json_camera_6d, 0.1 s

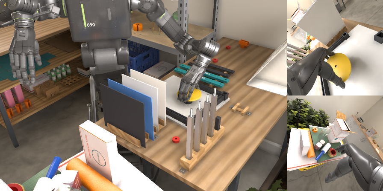R -356 -81 990, 5 83 55, 6 55 -83, 96, tips 15 -12 123, 21 106 124, 4 106 125, -13 107 122, -28 104 102. L 205 -10 1369, 6 83 55, 76 -40 52, 96, tips 15 14 122, 22 -103 125, 4 -105 125, -12 -97 122, -28 -97 105. Base. Camera 1629, -5 -83 -56
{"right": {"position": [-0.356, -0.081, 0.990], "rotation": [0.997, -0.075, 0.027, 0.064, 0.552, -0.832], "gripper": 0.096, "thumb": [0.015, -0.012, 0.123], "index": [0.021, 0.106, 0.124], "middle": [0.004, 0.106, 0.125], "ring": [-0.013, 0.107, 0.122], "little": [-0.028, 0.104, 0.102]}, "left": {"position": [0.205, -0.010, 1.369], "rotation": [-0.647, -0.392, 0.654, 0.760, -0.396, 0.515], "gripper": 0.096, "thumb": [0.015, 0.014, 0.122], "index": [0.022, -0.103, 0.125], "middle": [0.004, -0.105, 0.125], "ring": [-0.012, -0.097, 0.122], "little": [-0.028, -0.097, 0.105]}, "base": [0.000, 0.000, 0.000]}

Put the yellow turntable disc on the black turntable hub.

{"right": {"position": [-0.356, -0.081, 0.990], "rotation": [0.997, -0.076, 0.026, 0.064, 0.552, -0.831], "gripper": 0.096, "thumb": [0.015, -0.012, 0.123], "index": [0.021, 0.106, 0.124], "middle": [0.004, 0.106, 0.125], "ring": [-0.013, 0.107, 0.122], "little": [-0.028, 0.104, 0.102]}, "left": {"position": [0.201, -0.004, 1.378], "rotation": [-0.646, -0.398, 0.651, 0.761, -0.394, 0.515], "gripper": 0.088, "thumb": [0.015, -0.005, 0.127], "index": [0.021, -0.096, 0.127], "middle": [0.004, -0.098, 0.126], "ring": [-0.012, -0.097, 0.122], "little": [-0.028, -0.097, 0.105]}, "base": [0.000, 0.000, 0.000]}
